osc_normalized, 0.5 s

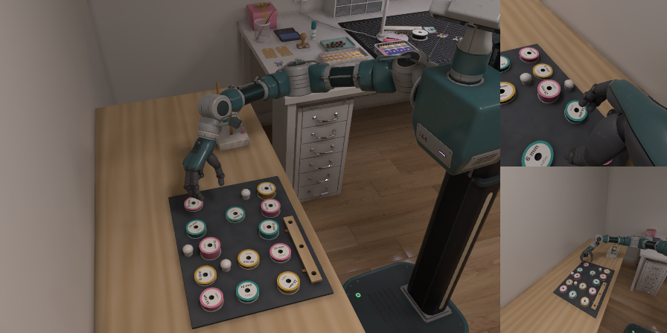R 643 -188 118, -14 30 -94, 91 41 -1, 63, tips 15 8 124, 24 86 125, 6 85 126, -10 41 66, -21 39 59. Base. Camera 825 700 948, -25 -72 -64, -94 34 -3

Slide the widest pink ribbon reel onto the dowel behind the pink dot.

[0.217, 0.637, -0.242, 0.014, -0.003, 0.234, -0.32, 0.000, 0.000, 0.000, 0.000, 0.000, 0.000, 0.000, 0.000, 0.000, 0.000, 0.000, 0.000, 0.000, 0.000, 0.000, 0.000, 0.000, 0.000]
